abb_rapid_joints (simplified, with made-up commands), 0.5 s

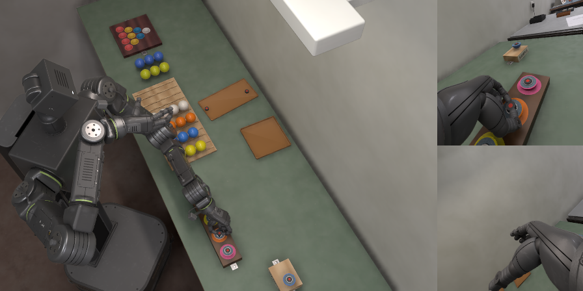R joints 119 29 -68 129 -116 62 -26, 346 111 585, 2 96 -28, 100 -3 -4, 81, tips 13 -10 103, 18 89 104, 3 90 105, -11 90 102, -24 88 86. L joints 30 13 -46 89 10 -63 66, 565 4 35, 6 -38 -92, -98 -17 1, 7, tips 16 -25 90, 15 -51 92, 5 -37 57, -8 -35 51, -18 -34 46. Torso joints 818. Base. Camera 844 -605 1729, -21 48 -85, 94 34 -3
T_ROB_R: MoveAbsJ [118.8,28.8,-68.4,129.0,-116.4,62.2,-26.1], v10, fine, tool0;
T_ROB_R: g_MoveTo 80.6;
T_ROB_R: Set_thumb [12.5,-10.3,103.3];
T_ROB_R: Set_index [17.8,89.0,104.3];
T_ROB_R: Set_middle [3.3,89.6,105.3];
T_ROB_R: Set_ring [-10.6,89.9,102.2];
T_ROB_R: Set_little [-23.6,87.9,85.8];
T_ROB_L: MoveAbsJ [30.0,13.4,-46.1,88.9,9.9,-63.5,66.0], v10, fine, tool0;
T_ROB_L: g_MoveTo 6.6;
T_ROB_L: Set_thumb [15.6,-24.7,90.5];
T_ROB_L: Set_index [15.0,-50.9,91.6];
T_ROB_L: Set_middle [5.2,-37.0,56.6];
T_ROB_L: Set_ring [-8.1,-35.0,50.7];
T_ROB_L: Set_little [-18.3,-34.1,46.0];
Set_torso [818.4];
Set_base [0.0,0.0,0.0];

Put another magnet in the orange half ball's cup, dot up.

T_ROB_R: MoveAbsJ [118.7,28.8,-68.4,128.9,-116.4,62.1,-26.2], v10, fine, tool0;
T_ROB_L: MoveAbsJ [29.9,13.4,-46.2,88.6,9.8,-63.2,66.0], v10, fine, tool0;
T_ROB_L: g_MoveTo 5.7;
T_ROB_L: Set_thumb [16.5,-24.8,90.3];
T_ROB_L: Set_index [15.1,-50.9,92.5];
T_ROB_L: Set_middle [5.2,-37.0,56.8];
T_ROB_L: Set_ring [-8.1,-35.0,50.8];
T_ROB_L: Set_little [-18.2,-34.1,46.1];
Set_base [-0.1,0.0,0.0];
